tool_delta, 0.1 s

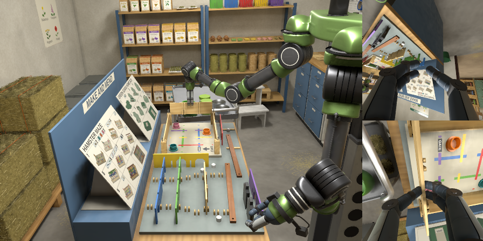R 33 672 1787, 0 99 -14, -4 -14 -99, 0, tips 0 -8 144, 12 9 146, -12 9 146. L 175 591 641, -46 73 50, -67 8 -74, 13, tips 0 15 146, 12 -14 146, -12 -15 147. Base. Camera 1710, -2 40 91, 100 4 0

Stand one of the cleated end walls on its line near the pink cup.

R500499506500500500500t500530480i500472483m500472483 L500500500500500500501t500500500i500499500m500500500 B500500500
